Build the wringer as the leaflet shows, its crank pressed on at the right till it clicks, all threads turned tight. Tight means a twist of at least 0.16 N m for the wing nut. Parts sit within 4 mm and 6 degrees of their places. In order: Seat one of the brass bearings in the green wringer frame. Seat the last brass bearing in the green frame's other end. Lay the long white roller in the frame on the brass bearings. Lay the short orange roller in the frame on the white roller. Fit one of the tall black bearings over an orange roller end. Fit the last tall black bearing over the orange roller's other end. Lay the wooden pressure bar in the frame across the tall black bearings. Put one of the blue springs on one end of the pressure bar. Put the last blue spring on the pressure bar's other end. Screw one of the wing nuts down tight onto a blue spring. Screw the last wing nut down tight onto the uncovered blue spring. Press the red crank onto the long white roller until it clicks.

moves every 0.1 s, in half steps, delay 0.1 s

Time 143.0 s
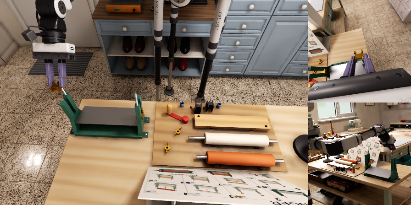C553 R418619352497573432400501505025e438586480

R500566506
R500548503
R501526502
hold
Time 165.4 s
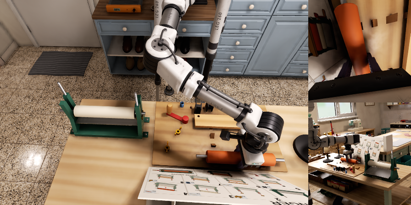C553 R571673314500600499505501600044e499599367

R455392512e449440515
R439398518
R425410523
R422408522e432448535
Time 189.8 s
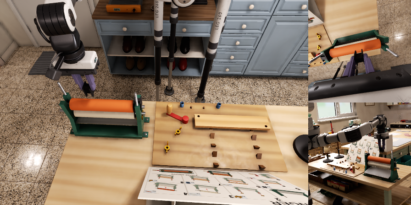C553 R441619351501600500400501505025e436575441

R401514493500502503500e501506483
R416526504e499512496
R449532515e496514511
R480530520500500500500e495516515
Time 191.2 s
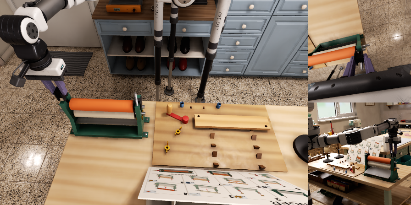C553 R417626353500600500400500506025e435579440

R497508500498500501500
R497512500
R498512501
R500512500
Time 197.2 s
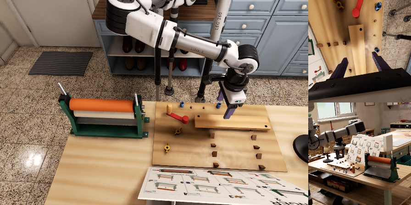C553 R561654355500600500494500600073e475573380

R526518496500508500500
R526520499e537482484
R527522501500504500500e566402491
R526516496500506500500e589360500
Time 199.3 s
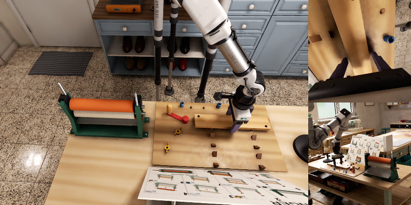C553 R572675353500600500506500600073e514550373

hold
R500500500500500500474
hold
hold
hold
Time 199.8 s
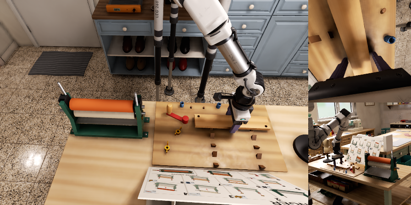C553 R572676353500600500506500600070e515550373

hold
hold
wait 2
R501482502e484498503
R497462503e462494508
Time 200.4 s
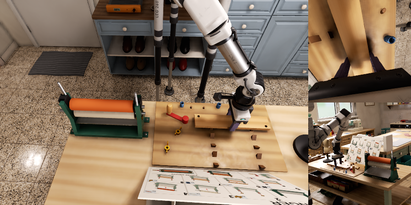C553 R572676353500600500506500600055e515550373

R478434505e429488519
R456414507e398486532
R434408512e377490545
R421414515e371502553
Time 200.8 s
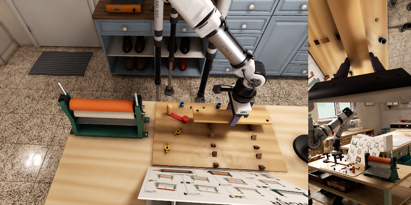C553 R568664354500600499506501600055e502548377

R412420517e371514561
R408424516e373526567
R407426517e378538573
R405428518e385552575
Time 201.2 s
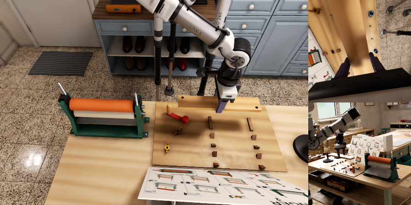C553 R551647357500600499506501600055e475549389

R402432515e396556579
R400434512e417532584
R397438509
R396442508
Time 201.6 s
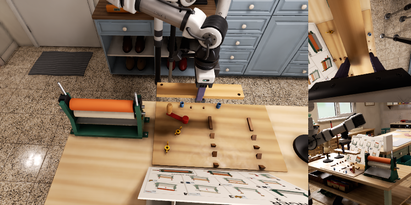C553 R531633360500600499506501600055e454558405

R393446505
R392452503
R390456497e473498579
R388462496e479498571
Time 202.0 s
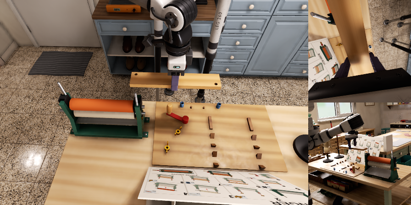C553 R510622361500600500506500600055e445558424

R387466491e484500561
R385472488
R383476484
R383482484501502502500
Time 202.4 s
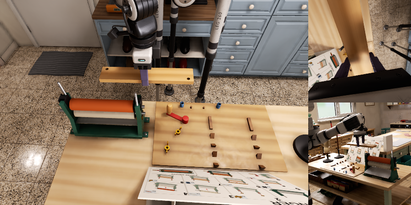C553 R487615359500600500506500600055e441559437

R385488480e494508518
R385494477e496506511
R391502478
R402514481
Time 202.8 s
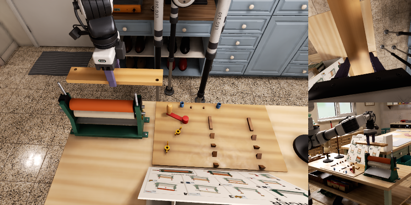C553 R463612355500600500506500600055e439561442

R433528486
R467532492
R492522497
hold
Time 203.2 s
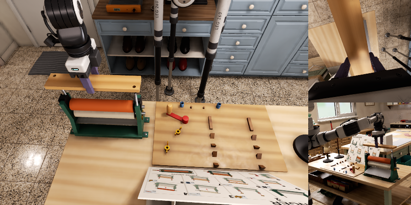C553 R449616352500600500506500600055e438566442

hold
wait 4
R502500499
R503502497500498500500
R503506497
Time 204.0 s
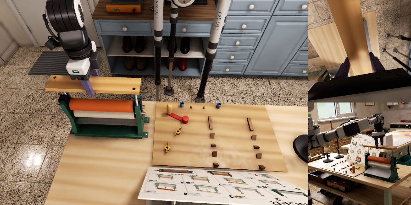C553 R449617352500600500506500600055e438566442

R504510499
R503510500
R500508500
R500504500
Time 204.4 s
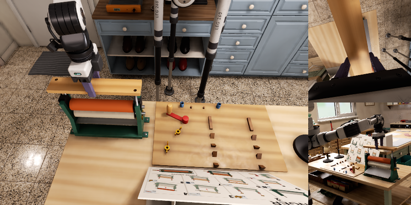C553 R449619352500600500505500600055e437567441

hold
hold
hold
R500508500
R498520501e498504501
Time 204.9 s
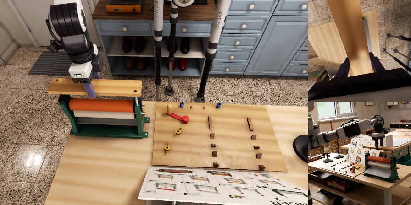C553 R449620352500600500506500600055e437568441

R498536501499500498500e497512503
R498544501e495520504
R500542500e496522501
R500532500e497514500
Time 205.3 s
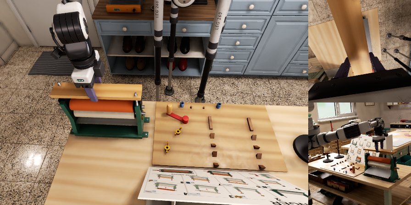C553 R449626352500600499505501600055e437570442

R500522500
R500518500
R500510500
hold
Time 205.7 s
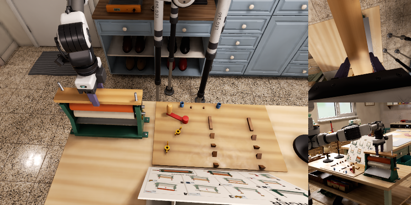C553 R449632352500600499506501600055e436573442

hold
hold
hold
R500500500500500500511
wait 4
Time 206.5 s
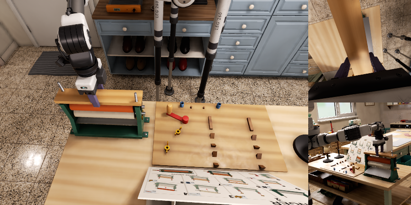C553 R449633352500600499506501600055e436573442

hold
hold
hold
R500486500
R500466500
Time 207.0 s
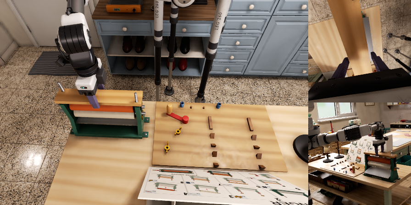C553 R449632352500600499506501600066e436573442

R500436500
R505416503500500500468e508460501
R532418510500494500500e511452504
R564440519500488500500
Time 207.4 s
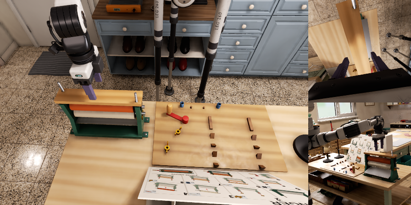C553 R450619352500600499505501600066e437568442

R589470527500482500500
R600494530502480499500
R604512532502480499500
R605522531502480499500e501500492
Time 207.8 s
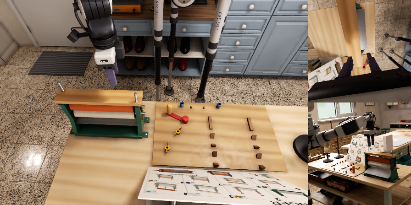C553 R468614358500600499493501600036e438563443

R603534530500480500500e503500485
R597544530500482500500e501504480
R593554528500482500500
R589560527502482499500
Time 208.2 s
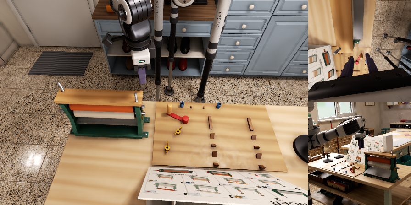C553 R488621364500600499480500598034e439563441

R583568523502484499500
R578576523500486500500
R575580523500486500500e507526449
R572582522500486500500e510530444
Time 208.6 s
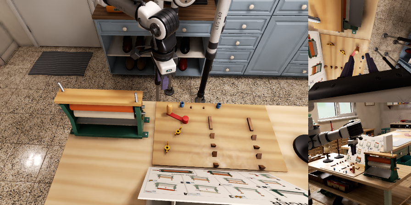C553 R505636369500600500469500595034e439568432

R569584522500486500500e512536440
R567586519499486498500e518540438
R562586518499488498500e519542439
R553584515500490500500e521546442
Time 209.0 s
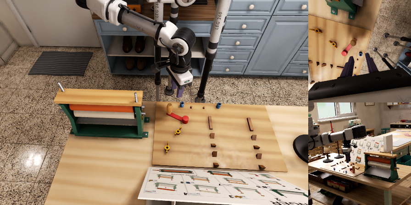C553 R519653374500600500460500591034e442575420

R533566511e516542460
R515546505e509530479
R504522502e502512493
R500508500
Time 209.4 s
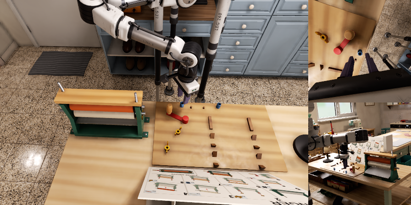C553 R525665376500600500457500590034e445583411

hold
hold
hold
R500510500500498500500
R500522503
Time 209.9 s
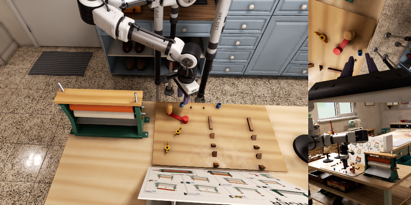C553 R525666376500600500457500590034e445583411

R500536503
R500542500
R500538500
R500530500
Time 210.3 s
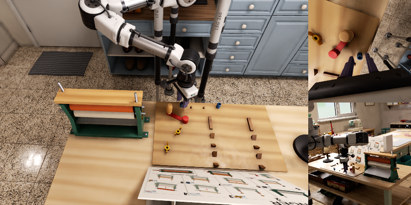C553 R525673376500600500456500590034e445587410

hold
R500506500
R500500500
R500500500500498500475
hold
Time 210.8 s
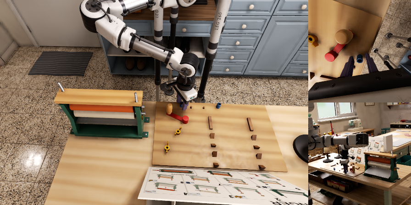C553 R525676376500600500456500590034e445590409

hold
hold
hold
hold
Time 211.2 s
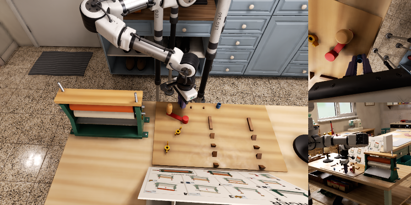C553 R525676376500600500455500589016e445590409

hold
R500500500500500500504
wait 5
R500484500
R500462500e495472507
R492432494e493452514
R481410487500496500500e487440527
R468398478502492499500e484440540
